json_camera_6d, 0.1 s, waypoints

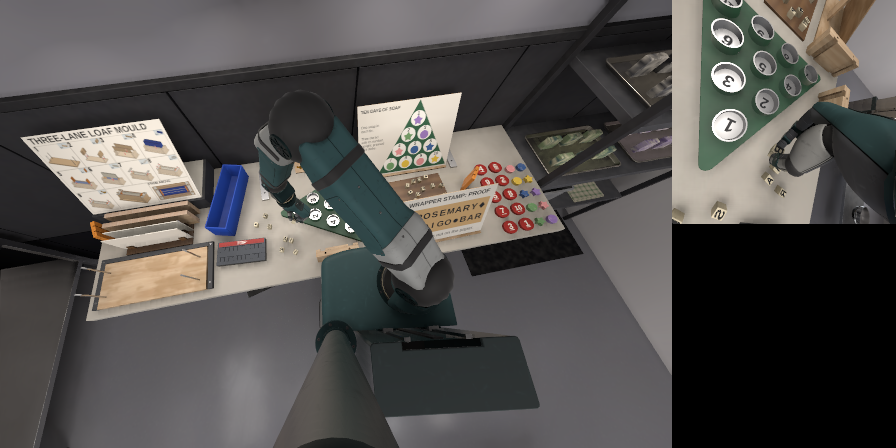R -161 -18 870, -40 44 80, 91 31 29, 2, tips 15 35 124, 16 59 125, 7 45 63. Base. Head -3 68. Camera 893, 0 -37 -93
{"arm": {"position": [-0.161, -0.018, 0.870], "rotation": [0.122, -0.845, 0.521, 0.907, 0.308, 0.287], "gripper": 0.002, "thumb": [0.015, 0.035, 0.124], "index": [0.016, 0.059, 0.125], "middle": [0.007, 0.045, 0.063]}, "base": [0.000, 0.000, 0.000], "head": [-0.046, 1.187]}

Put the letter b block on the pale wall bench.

{"arm": {"position": [-0.202, -0.011, 0.875], "rotation": [0.219, -0.827, 0.519, 0.929, 0.339, 0.148], "gripper": 0.000, "thumb": [0.016, 0.043, 0.121], "index": [0.018, 0.049, 0.122], "middle": [0.007, 0.045, 0.062]}, "base": [0.000, 0.000, 0.000], "head": [-0.059, 1.175]}
